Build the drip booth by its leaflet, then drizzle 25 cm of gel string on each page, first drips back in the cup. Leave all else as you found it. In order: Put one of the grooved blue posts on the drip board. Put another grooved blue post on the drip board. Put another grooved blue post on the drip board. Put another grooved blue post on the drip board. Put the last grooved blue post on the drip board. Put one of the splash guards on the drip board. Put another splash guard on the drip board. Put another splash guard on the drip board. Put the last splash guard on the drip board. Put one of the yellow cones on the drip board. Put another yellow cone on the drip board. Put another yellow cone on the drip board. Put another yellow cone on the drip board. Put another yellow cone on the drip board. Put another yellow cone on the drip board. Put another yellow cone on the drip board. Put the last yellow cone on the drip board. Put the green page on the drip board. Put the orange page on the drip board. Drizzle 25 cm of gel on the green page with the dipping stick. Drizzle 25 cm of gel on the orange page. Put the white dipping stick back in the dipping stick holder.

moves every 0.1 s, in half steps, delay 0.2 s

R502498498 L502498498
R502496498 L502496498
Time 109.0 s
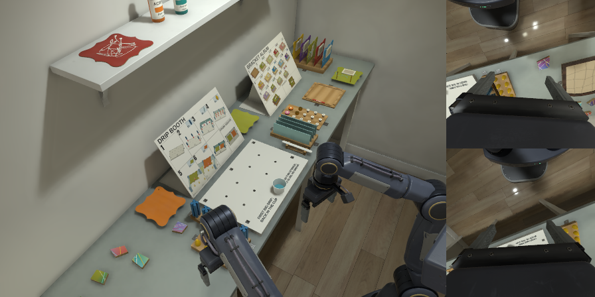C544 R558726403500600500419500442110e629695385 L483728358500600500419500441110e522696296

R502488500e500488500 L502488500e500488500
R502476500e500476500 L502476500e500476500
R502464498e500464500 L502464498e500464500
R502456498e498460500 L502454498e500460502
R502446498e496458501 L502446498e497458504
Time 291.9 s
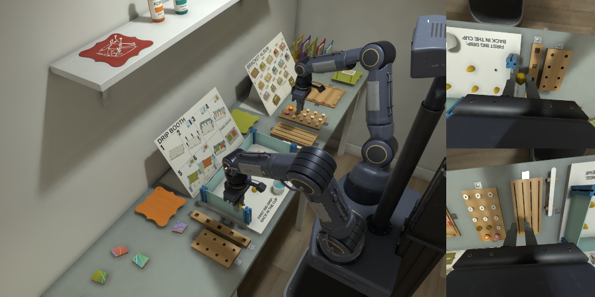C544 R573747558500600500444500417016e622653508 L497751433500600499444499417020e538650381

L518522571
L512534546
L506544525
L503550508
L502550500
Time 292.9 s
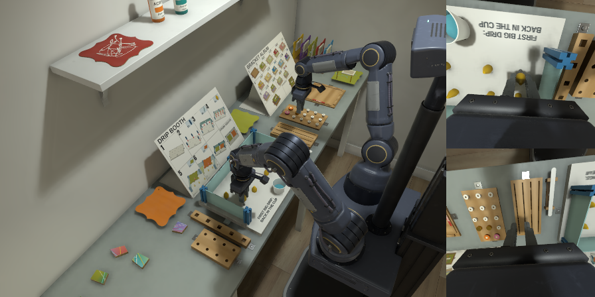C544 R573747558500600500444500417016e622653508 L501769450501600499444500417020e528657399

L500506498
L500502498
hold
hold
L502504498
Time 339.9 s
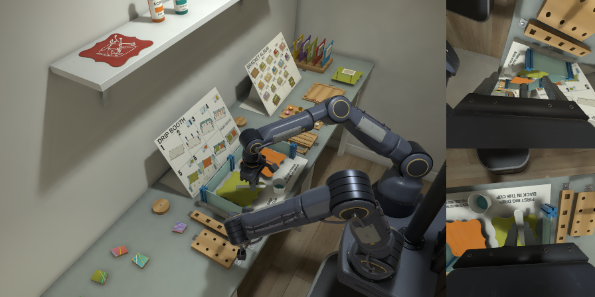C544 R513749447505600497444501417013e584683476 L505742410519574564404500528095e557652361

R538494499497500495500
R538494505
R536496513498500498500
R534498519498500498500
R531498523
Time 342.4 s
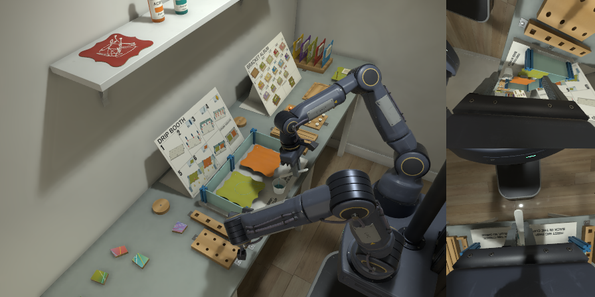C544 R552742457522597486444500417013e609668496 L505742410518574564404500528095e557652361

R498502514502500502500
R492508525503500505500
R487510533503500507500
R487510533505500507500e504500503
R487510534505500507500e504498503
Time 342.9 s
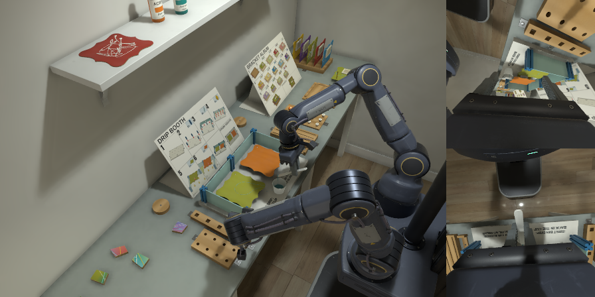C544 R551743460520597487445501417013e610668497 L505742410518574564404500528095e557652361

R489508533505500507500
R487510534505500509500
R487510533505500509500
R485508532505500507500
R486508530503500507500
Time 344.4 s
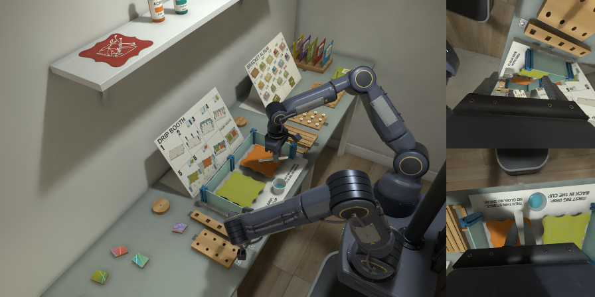C544 R536749484505600497444501417013e608673501 L505742410518574564404500528095e557652361

R503500533
R511498534
R517498533
R522498529
R527498524e521490505
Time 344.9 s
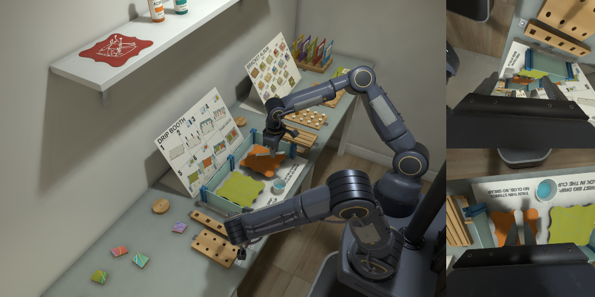C544 R536750493502600499444500417013e611673504 L505742410518574564404500528095e557652361

R530498518
R533496511498500498500
R536496501497500495500
R538496491497500493500
R535496485497500493500
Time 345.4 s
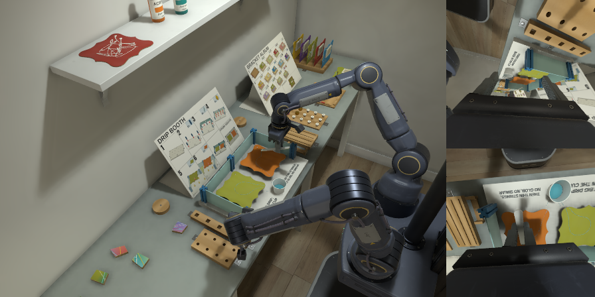C544 R543749498503600498445500417013e617670506 L506742410518574564404500528095e557652361

R529494478497500495500
R526494471497500495500
R519494468497500495500
R511496465
R503498466498500498500
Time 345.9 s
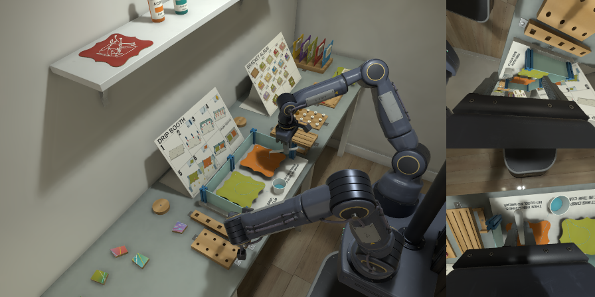C544 R550748493508600496445501417013e620668505 L506742410518574564404500528095e557652361

R497498465
R493498465
R491496464498500500500
R493496467
R493496465498500498500
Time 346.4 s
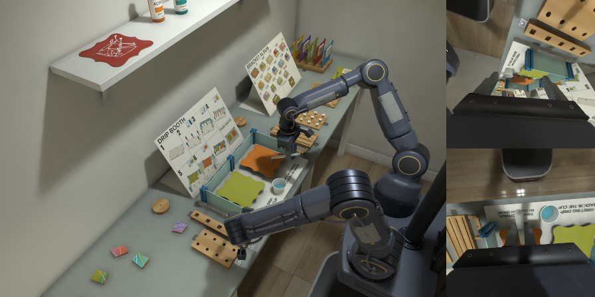C544 R550748484510599494445501417013e617668503 L505742410518574564404500528095e557652361

R497494463498500498500
R501492464497500495500
R507490465497500495500
R509490465497500495500
R511490465497500495500
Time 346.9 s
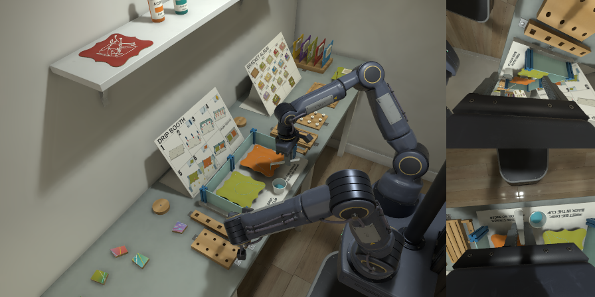C544 R548747474512599492444500417013e613668501 L505742410518574564404500528095e557652361

R511490467495500493500e490496486
R511490465495500493500
R511490465497500493500
R511490465497500495500
R511490465497500495500
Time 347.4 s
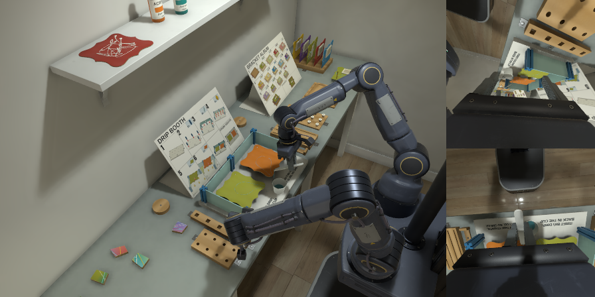C544 R550744465517598489445500417013e611667497 L505742410518574564404500528095e557652361

R511490467497500495500
R511490469497500495500
R507494481
R503496492498500498500
hold
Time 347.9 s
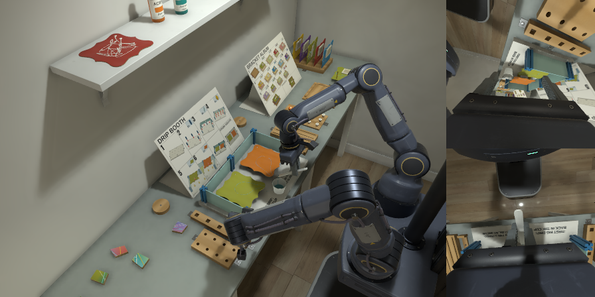C544 R552742457521597486445500417013e610667495 L505742410518574564404500528095e557652361

hold
R504500501
hold
hold
hold
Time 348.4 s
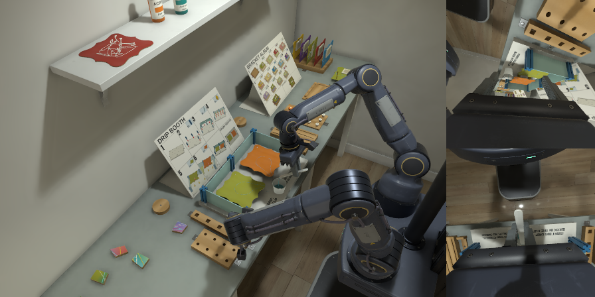C544 R552742457522596486445500417013e609667495 L505742410518574564404500528095e557652361

hold
hold
hold
hold
hold
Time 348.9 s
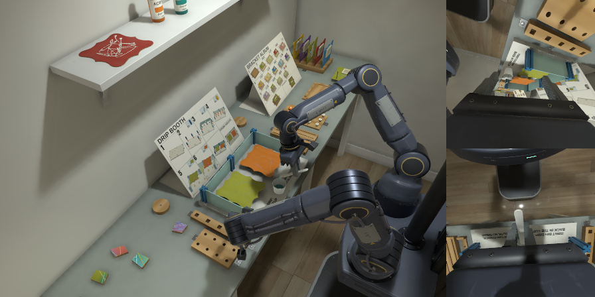C544 R552742457522596486445500417013e609667495 L505742410518574564404500528095e557652361

hold
hold
hold
hold
hold
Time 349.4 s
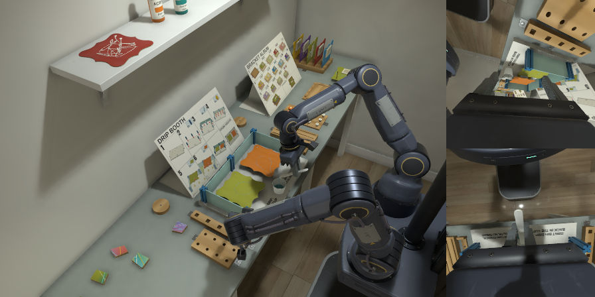C544 R552742457522596486445500417013e609667495 L505742410518574564404500528095e557652361

hold
hold
hold
hold
hold
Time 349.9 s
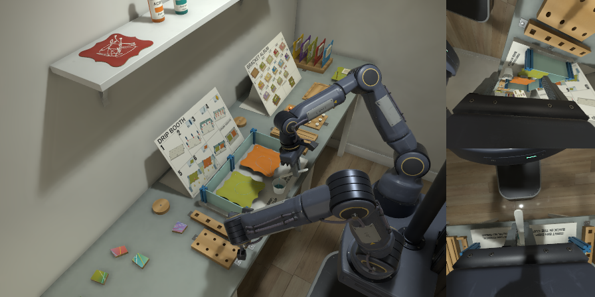C544 R552742457522596486445500417013e609667495 L505742410518574564404500528095e557652361

hold
hold
hold
hold
hold
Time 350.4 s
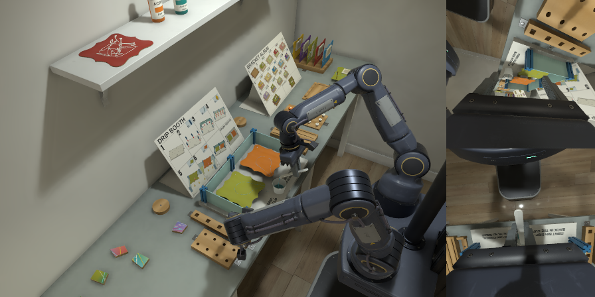C544 R552742457522596486445500417013e609667495 L505742410518574564404500528095e557652361

hold
hold
hold
hold
hold
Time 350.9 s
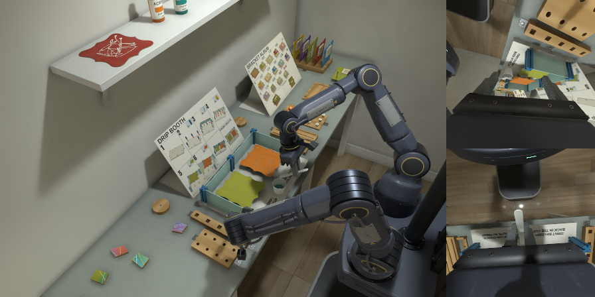C544 R552742457522596486445500417013e609667496 L505742410518574564404500528095e557652361

hold
hold
hold
hold
hold
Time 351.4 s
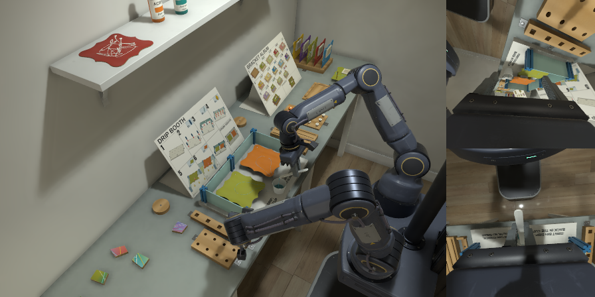C544 R552742457522596486445500417013e609667495 L505742410518574564404500528095e557652361

hold
hold
hold
hold
hold
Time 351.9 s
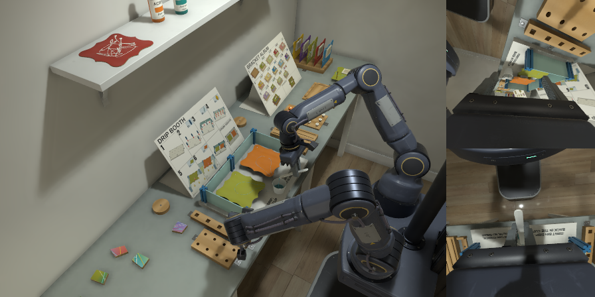C544 R552742457522596486445500417013e609667495 L505742410518574564404500528095e557652361

hold
hold
hold
hold
hold
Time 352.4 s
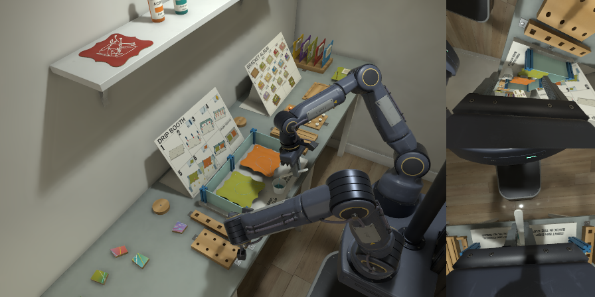C544 R552742457522596486445500417013e609667496 L505742410518574564404500528095e557652361

hold
hold
hold
hold
hold
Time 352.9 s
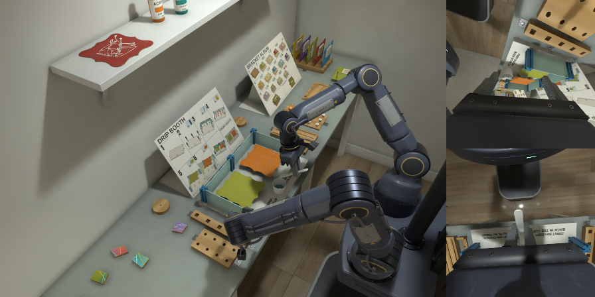C544 R552742457522596486445500417013e609667495 L505742410518574564404500528095e557652361

hold
hold
hold
hold
hold
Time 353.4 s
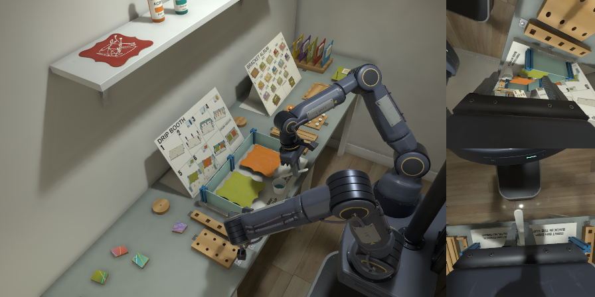C544 R552742457522596486445500417013e609667495 L505742410518574564404500528095e557652361

hold
hold
R506482511
R510468526502500502500
R515474549506500511500
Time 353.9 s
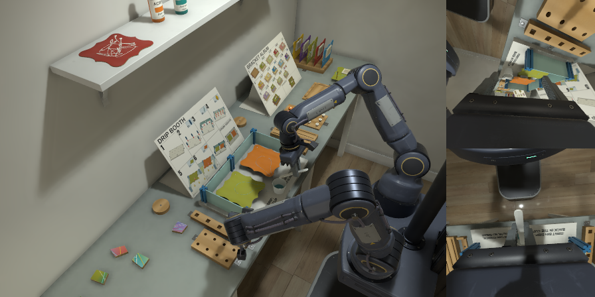C544 R552742457522596486445501417013e610667496 L505742410518574564404500528095e557652361

R518494569515500522500
R524508588518500527500
R528510603518500529500
R529510605518500529500
R531510610520500529500
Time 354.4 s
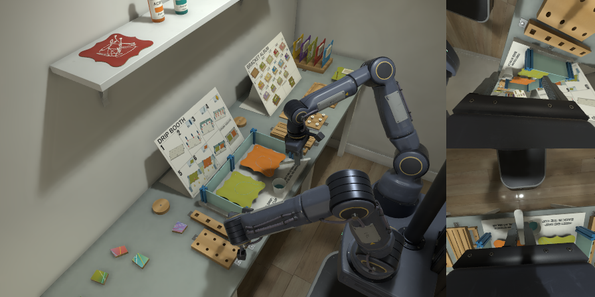C544 R557739473507600496445500417013e627660499 L506742410519574564404500528095e557652361

R529510607520500527500
R529510605518500527500e575478483
R529508607518500529500
R529508607520500529500
R528510601520500529500
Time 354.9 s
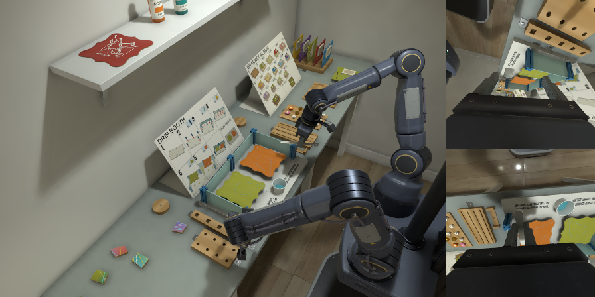C544 R564742501482598512445500417013e649654497 L505742410519574564404500528095e557652361

R525516591518500529500
R520534572513500520500
R515554549508500511500
R508574527
R505582511502502502500
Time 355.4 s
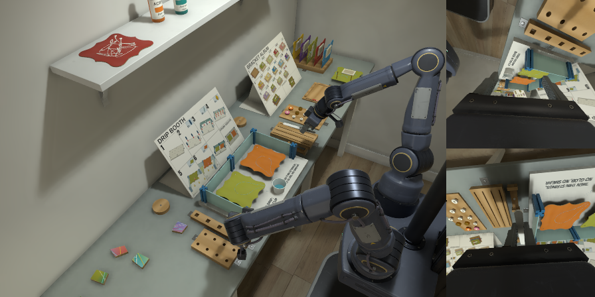C544 R570748525461588526445500417013e656654496 L506742410518574564404500528095e557652361

R502586500
R503582496
R503570496
R502554498
R502540500
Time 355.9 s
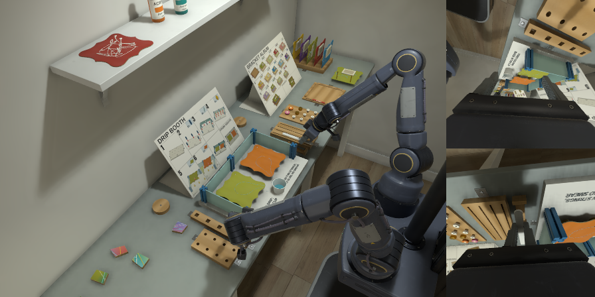C544 R571770527460588527444500417013e644660504 L505742410518574564404500528095e557652361

R502526500
hold
R500502498
hold
hold
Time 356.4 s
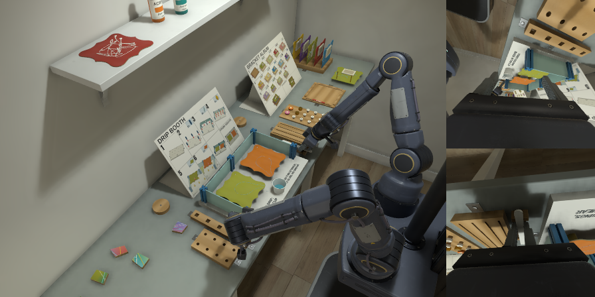C544 R571778527460588527444500417013e640663508 L506742410518574564404500528095e557652361

R502498500500500500519
hold
hold
hold
hold
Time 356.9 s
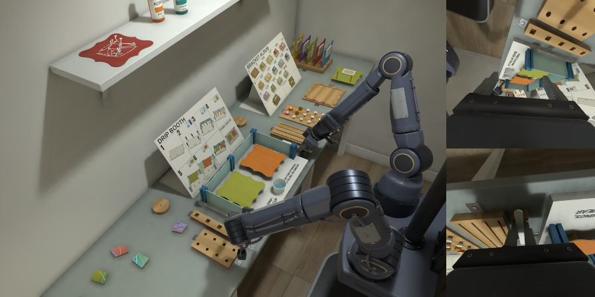C544 R571778527460588527444500417013e640663507 L506742410518574564404500528095e557652361

hold
R502496498
R502478498
R502454500500500500540
R502428500500500500540
